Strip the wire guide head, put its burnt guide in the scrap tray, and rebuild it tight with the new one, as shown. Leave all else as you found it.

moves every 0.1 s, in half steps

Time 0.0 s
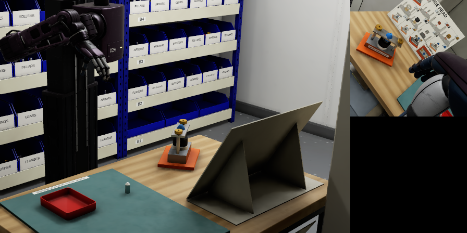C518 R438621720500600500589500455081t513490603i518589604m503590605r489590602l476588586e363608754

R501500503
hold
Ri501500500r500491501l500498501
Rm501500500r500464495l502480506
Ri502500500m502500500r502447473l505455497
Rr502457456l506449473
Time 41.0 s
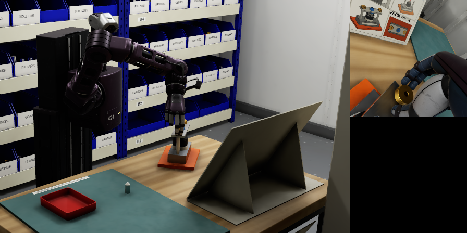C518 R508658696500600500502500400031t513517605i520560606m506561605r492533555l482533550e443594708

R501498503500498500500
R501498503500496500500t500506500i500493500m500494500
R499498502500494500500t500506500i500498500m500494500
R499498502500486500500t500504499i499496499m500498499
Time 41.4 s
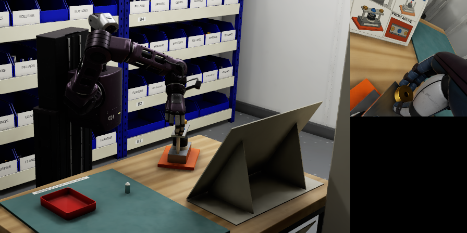C518 R508658696500600500505500400021t513522605i520555606m506556606r492533555l482533550e443595708

R499500502500472500500t501511497i499493498m499496498r500501499l500500499
R501500503500438500500t501516495i499490497m499494497r500500497l501500498
R501500504500406500500e427550427
R499500504500390500500t501516495i498490497m500493497l501500498e420588404
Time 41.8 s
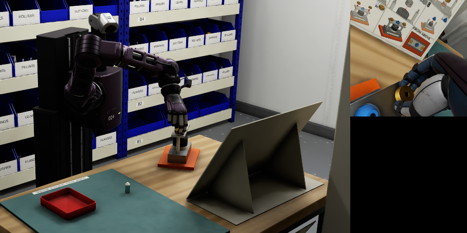C518 R509658697500600500545500411019t513524605i521554606m505555605r492533553l483533548e434599699

R501498503500388500500i498489497m500492497r500500498l500500498e428610406
R501498503500386500500t501517495r500500498l500500498e441610425
R499498502500388500500m500492497r500500498l500500498
R499498502500388500500r500500498l500500498
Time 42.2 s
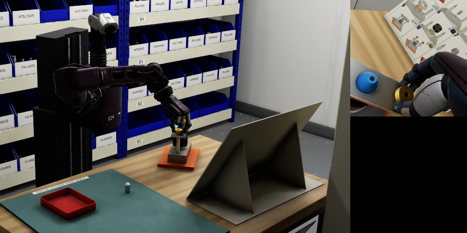C518 R508658696499600500596501471018t513523605i520554606m505555605r492533551l483533546e422620684

R499500502500386500500r500500498
R499500502500384500500
R501498503502386501500e539516496
R501498503502386501500t501518494i498489496r499501499l500501499
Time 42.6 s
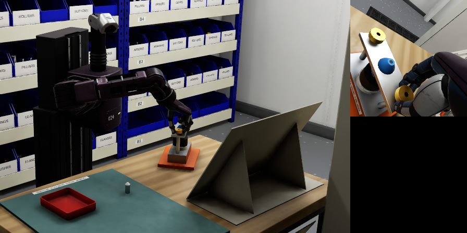C518 R508658696499600500587501549018t513523605i521554606m505555605r492533549l482533544e425627681

R501498504500392500500e571500509
R501498504501430498500
R501498504500472500500
Rm500494498r500501499l500501499
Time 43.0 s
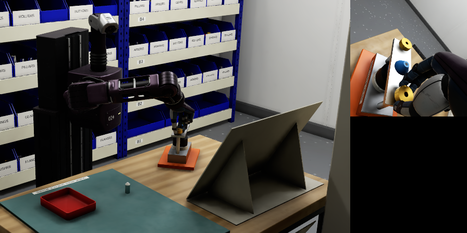C518 R508658696501600501552499585018t513523605i521553606m505554605r491534548l482534544e434628682

hold
Rt500514496i498492498m500495498
Rt500505499i499497499m500498499l500499500
R501498504499504502500t500499500i500501500m500501500r500499501l500499501
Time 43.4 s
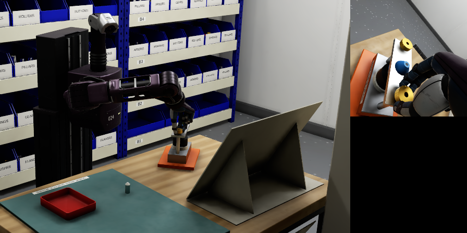C518 R508658696500600500552500585020t513522605i520554606m505555605r492535547l482534543e435628682

R501498503500514500500t500497500i500503500m500503500
R499498502500530500500t500496500i500505500m500505500
R499500502498564499500t500496499i500507499m500505500r500500503l501499503
R499500502500594500500t500498499r500499503e435488497
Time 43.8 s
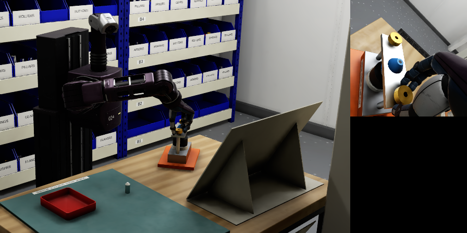C518 R509658696500600499577501564030t513517605i520560605m505560605r492534550l482533545e430627681

R497498503500610500500i500502500r500500505
R499498504500612500500t500501500l500501503
R501498504500612500500r500501503l500500503
R501498503501612498500r500500502l500500502e503472511
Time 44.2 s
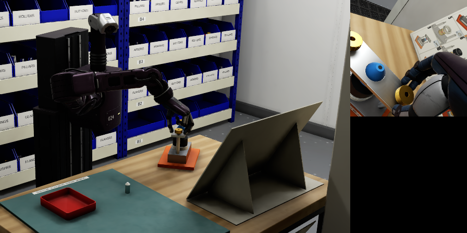C518 R508658696499600500599501489030t513518604i520561606m505561605r492534554l482533549e421622683

R501498503499614497500l500500501
R501500503498616499500r500500501l500500501
R501500503500614500500e561424550
R501500503499616502500e571402577
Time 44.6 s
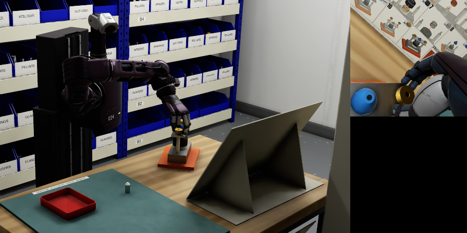C518 R509658696500600501560500420030t513518604i520561606m505561605r492534555l482533550e429611689

R499498502499614502500e578396600
R497496501497608501500e581416605
R498496499498572499500e554452573
hold
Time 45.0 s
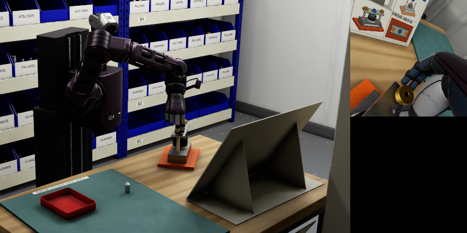C518 R509658696501600500503500400030t513518604i520561606m505561605r492534555l482533550e443595707

hold
R497498501499500502500
R501498504
hold
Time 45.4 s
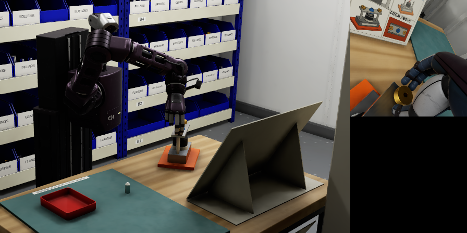C518 R508658696500600500503500400030t513518604i520561606m505561605r492534555l482533550e443594708

Rt500504500i500494500m500495500
hold
Rt500504500i500494500m500495500
R499500504500498500500t500499500i500494500m500495500
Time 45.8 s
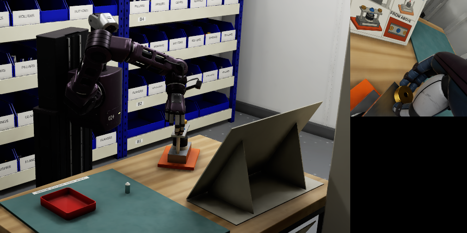C518 R508658696500600500503500400022t513521604i520555606m505556605r492534555l482533550e443594708

R499500504500494500500i500497500m500497500
R499500502500484500500t500506499i499496499m500498499
R501500504500470500500t501513497i498494497m500495497r500500498l501500498
R501500504500438500500t501517496i498491497m500493497
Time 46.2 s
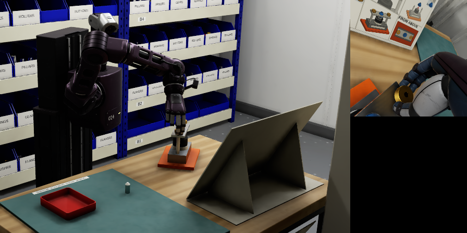C518 R508658696500600500519500402020t513522604i520554605m505555605r492534554l482533549e441595706

R501500504500406500500r500500497e425550427
R501498504500390500500i499491497l501500498e418588403
R501500504500388500500t500513496i499490497m500492497r500500498e428610406
R501500503500386500500r500500498l500500498e441608425
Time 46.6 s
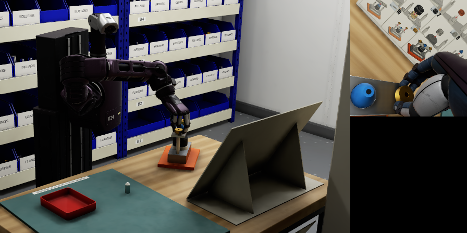C518 R509658696500600500582500443019t513523604i520554605m505555605r492534552l483533547e427610689

R499498502500386500500t501514496i499491497r500500498l500500498
R499498504502386501500
R499500504502386501500m500493497r500500498l500500498
R499500502501386498500
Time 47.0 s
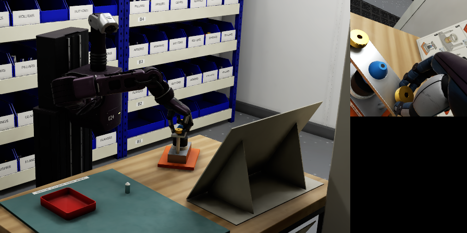C518 R509658696499600500598501521019t512522604i521553605m505554605r492534550l482533544e421625682

R499498502501386498500e540520494
R499498504500386500500i498493498r500501499l500501499
R499498504500390500500e571500509
R499498504501428498500
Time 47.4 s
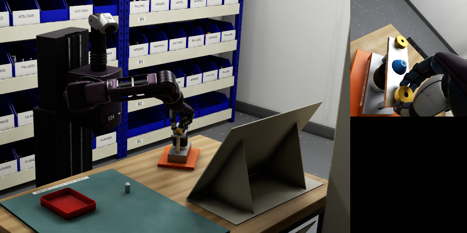C518 R509658696499600500556500583019t513522604i520554605m505554605r492534548l482534543e432627682

hold
R499498504r499501499l500501500
hold
Rt500510498i500495499m500496499r500501499
Rt500503500i500498500m500499500r501500500
R499498502500504500500t500499500i500501500m500501500r501499501l500499500
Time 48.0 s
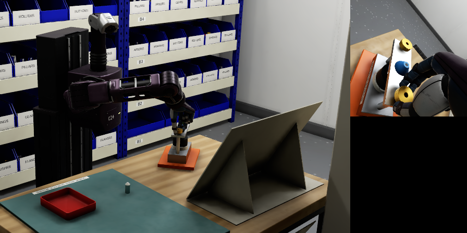C518 R508658697500600500552500586020t513521605i520554606m506555605r492535548l482535543e435627682

R499500502500514500500t500497500i499503500m500503500
R499500502498530499500t500496500i500505500m500505500
R499498502498564499500i500504500
R499498502500594500500t500499500i500504500r500500502l500500501e435488497
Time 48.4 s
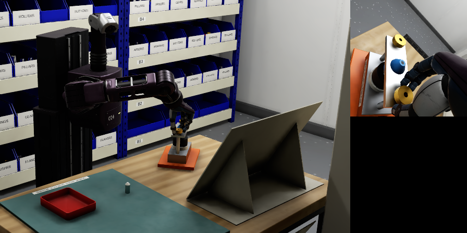C518 R509658696500600500571501571029t513518605i520558606m506559605r492534548l482534543e430627681

R499498504500610500500l501499503
R499498504500614500500m500501500r499500504
R499498504500612500500l501499504
R501498503499614497500r499500503l500500503e502470513
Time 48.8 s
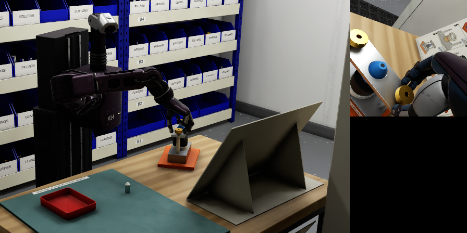C518 R508658696499600500600501499030t513518605i520561606m506560605r492534552l482533547e421622683

R501498503499614497500r500500502
R502500501500614500500t499500500r500500502l500500501
R501500503500616500500l500500501e562426548
R501500504499616502500l500500501e571400577
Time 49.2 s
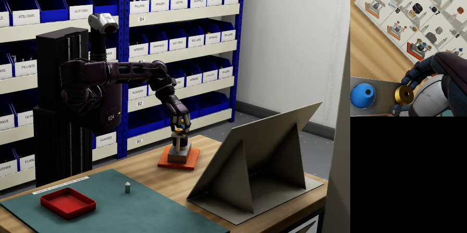C518 R509658696500600501568501427030t513518605i520561606m506561605r492534555l482533549e429611689

R499498502497614501500r500500501l500500501e579398598
R500496500497608501500e580414607
R500496500498570499500
R499496502498530499500
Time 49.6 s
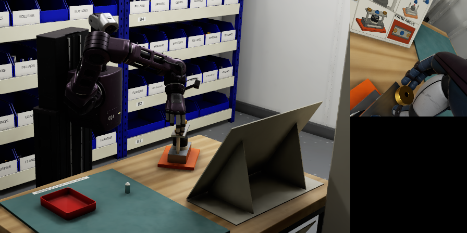C518 R509658696501600500505500400030t512518605i520561606m506561605r492534555l482533550e443595707

Re506494508
hold
hold
Rt500506500i500494500m500495500
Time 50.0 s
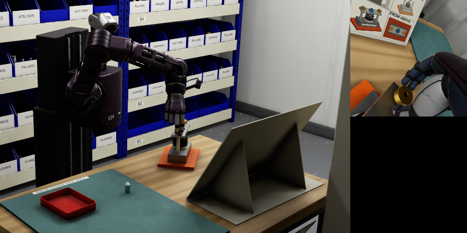C518 R508658696501600500502500400030t512518605i520561606m506561605r492534555l482533550e443594708

R499500502502498501500
R499500502502496501500t500506500i500493500m500495500
R499500502500494500500t500500499i500493500m500495500
R499500502498486499500t500503499i500497499m500499500
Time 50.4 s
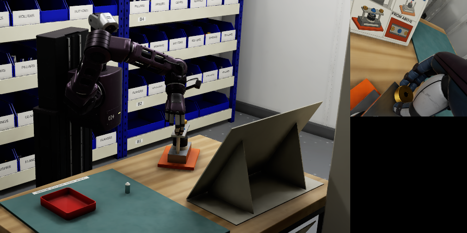C518 R508658696500600500505500400022t512521605i520555606m506556606r492534555l482533550e443594708

R499500502500472500500t501510498i499495498m500497499r500500499l501500499
R501498504500438500500t501517495i499493497m499495497r500500497l501500498
R501498504500406500500t501518495i499491497m499494497e429550430
R501498504500390500500t501517495i499490497m500493497l501500498e420588406
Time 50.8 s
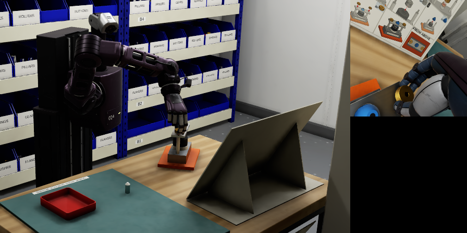C518 R509658697500600500545500411019t513524604i520554605m505555605r492534553l482533548e433599699

R501498503500388500500m500492497r500500498l501500498e430608407
R501496503500386500500r500500498e441610423
R499496502500386500500r500500498l500500498
R499496502500386500500
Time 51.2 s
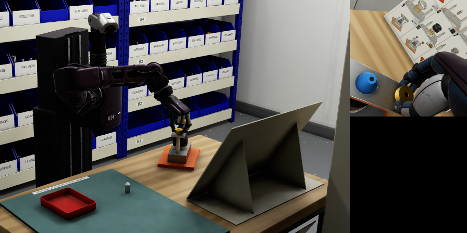C518 R508658696499600500596501471018t513523604i521554605m505555605r492534551l483533546e422620684

R501496503501386498500r500500498l500500498
R501496503501388498500
R501496503500386500500e541514497
R501496504500386500500t500517495r500501498l500501499
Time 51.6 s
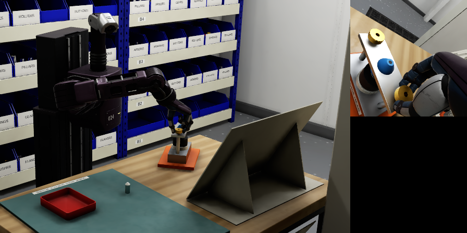C518 R508658696500600500587501549018t514523604i521554605m505554605r492534549l482533544e425627681

R501494504500392500500e570496511
R501498504500430500500
R501498504500472500500
hold
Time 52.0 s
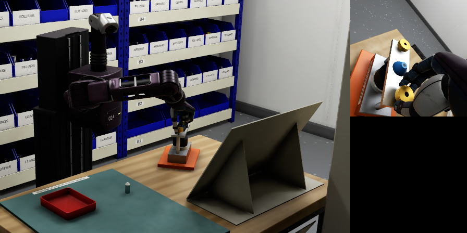C518 R509657696501600500552499585018t513523604i521554605m505554605r492535548l482534543e435627682

hold
R499500504499500502500
hold
R501488503500502500500e501488504
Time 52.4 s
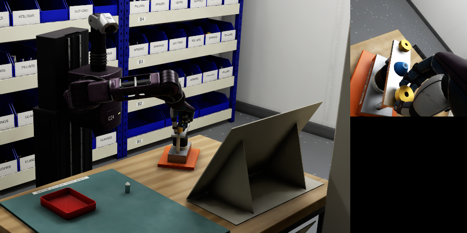C518 R508657697500600500552500586018t513523604i521554605m505554605r492535548l482534543e435627682

R504468501500506500500e501472511
R523462501500520500500e512466515
R554474501499540502500e528472518
R578504499499554502500e536482518
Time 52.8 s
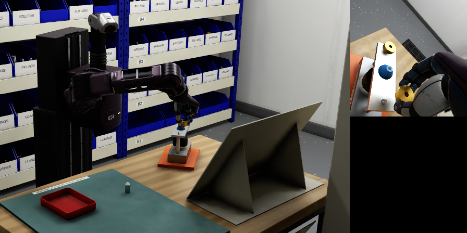C518 R514651696500600500564500577018t513523604i521554605m505554605r492535548l482534543e438621685

R587534497498558499500
R590552496499560497500e544510508
R592558497499560497500
R592560497499560497500
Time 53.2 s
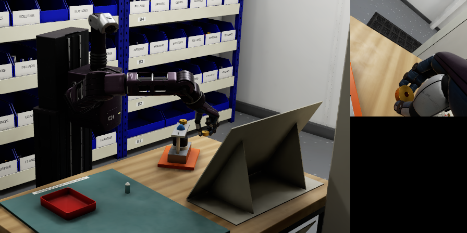C518 R532660695499600500590500544018t513523604i521554605m505554605r492535548l482534543e447621688

R589562498498560499500e563510525
R581564497499560497500e561516525
R568568499499560497500e554526520
R549568499499552497500e542530514
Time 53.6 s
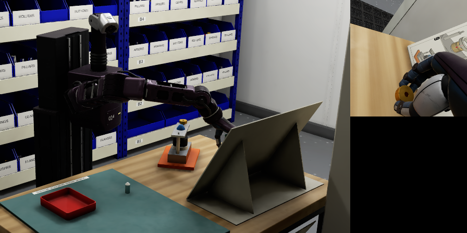C518 R549674695499600500600501503018t513523604i521554605m505554605r492535548l482534543e460624694

R531564502499538497500e532532506
R516556501499524497500
R508542503
R501526503
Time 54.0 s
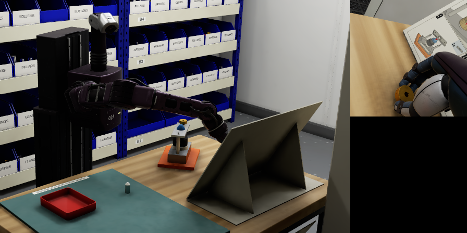C518 R554686695500600500599500484018t513523604i521554605m505554605r492535548l482534543e465630695

R499510504
hold
hold
hold
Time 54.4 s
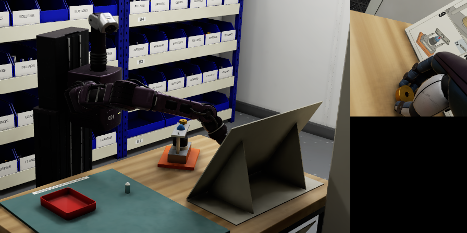C518 R554687695501600500599499484018t512523604i521554605m505555605r492535548l482534543e465630695

R499504502t500508498i499495499m501496499
Rt500501500i500500501m500499500
Rt500498500i500502500m500502500
Rt500496500i500504500m499504500
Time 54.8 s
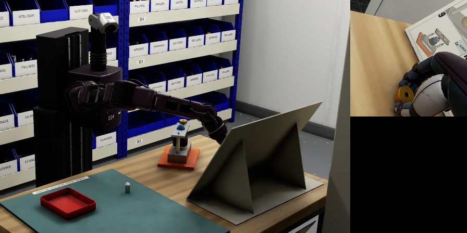C518 R554686695501600500599499484022t512521604i521555606m505556605r492535548l482534543e465630695

R497504501t500490500i500513499m500511500r500500502l500500501
Rt501487500i500516499m500512500r500499503
Rt501486500i499515499m501508500l500499504
Rt501489500i499504500r500499505
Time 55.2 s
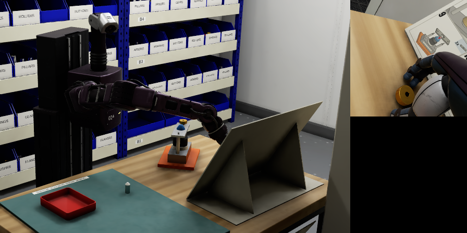C518 R554687695501600500599499484047t513510604i520571605m505567605r492534551l482533546e465630695

Rt501492499i499498500
Rr500501503
Rt500499500i500500501r500500502l500500503
Rt500509501i500498501m500497500r500500501l500500502
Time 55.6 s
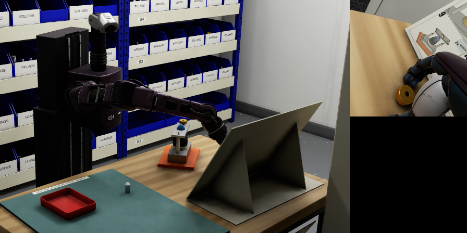C518 R554687695501600500599499484051t513505604i520568605m505568605r492534555l482532549e465630695

R497486501499510502500t500517500i500495500m500494499r500500498l500501499
R497456503499526502500t501520498i500492499m500492498l501500498e497478508
R488426511500544500500t499499500i500501500m500503501r500500501l500500501e491456514
R469408523500558500500m500506501r500500502l500500501e484442516
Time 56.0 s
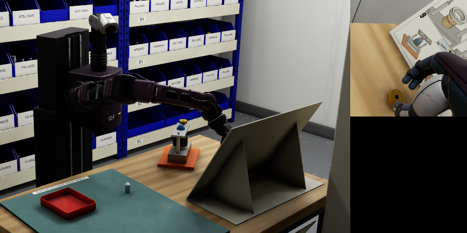C518 R552677696500600500593500462034t513518604i520565605m505564605r492534554l482533549e464625696

R452408537500566500500t499490501l500500502e478432520
R435420548500568500500m500502500e475428525
R423434554499570502500e475422538
R418442557499570502500e475422549
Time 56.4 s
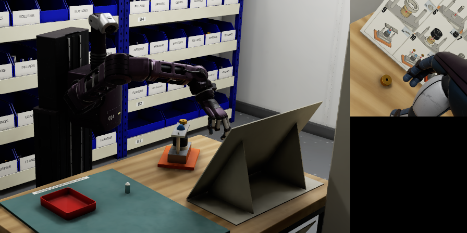C518 R539661705501600500564499423044t512511604i520568606m505568605r492534555l482533550e459611702

R417442559499568502500e478414566
R415442560501568503500e477410583
R417446559501570503500e477412600
R423454554501570503500e477420619
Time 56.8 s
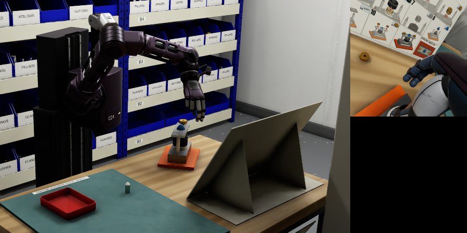C518 R522650716501600500520500402044t512511604i520568606m505568605r492534555l482533550e453593717

R436472546501560503500e483440608
R450500536501540503500e492468567
R467516523501522504500
hold
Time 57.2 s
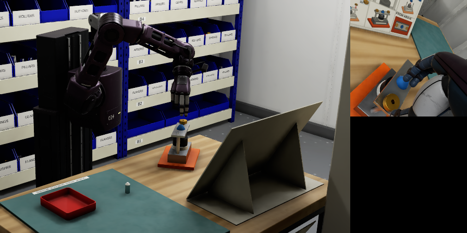C518 R513650722500600500494500400044t512511604i520568606m505568605r492534555l482533550e450584732

hold
R501500504500500500500
hold
hold
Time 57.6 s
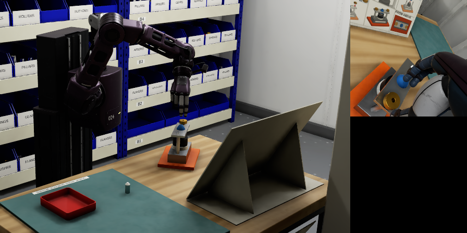C518 R513650722500600500494500400044t512511604i520568606m505568605r492534555l482533550e450584733

R499522502t500506500i500495500m500495500
R499542502
R499544502i500495500m500495500
R501532503t500504500i500494500m500495500
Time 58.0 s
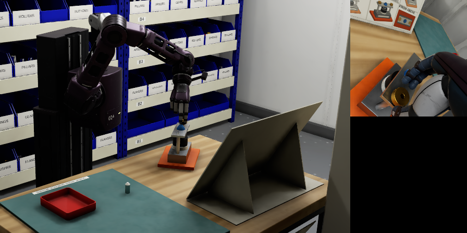C518 R513657722500600500494500400033t512516605i520562606m505562605r492534555l482533550e453585732

R501516503t500504500i500494500m500495500
Rt500504500i500494500m500495500
Rt500504500i500493500m500495500
Rt500504500i500494500m500495500
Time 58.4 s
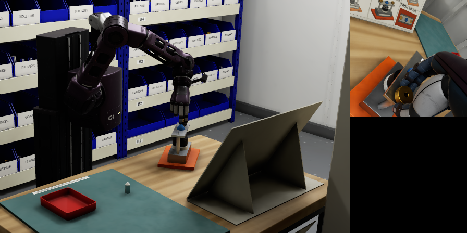C518 R513658722500600500494500400022t513521605i520555606m505556605r492534555l482533550e454586732

Rt500505500i500498499m500495500
Rt500502500i500497499m500499500
R499500504t501508498i499494498m500498499r500500499l500500499
Rt501514496i499491498m500495497r500500497l501500498
R499500502500498500500t501514496i499491498m500494497
R499500502500488500500t502518494i498489496m500492496l501500498e494504481
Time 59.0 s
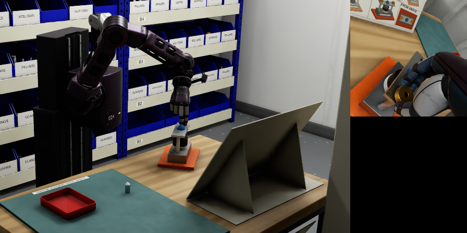C518 R513659722500600500495500400019t512523604i521553606m505555605r492534553l483533548e453586732

R499500502500472500500i498489496r500500498l500500498e484508461
R499498502500444500500t502519494i498488496m499491497r500500498l500500498
R501498503500418500500r500500498l500500498e448514423
R501498503500402500500e441532400
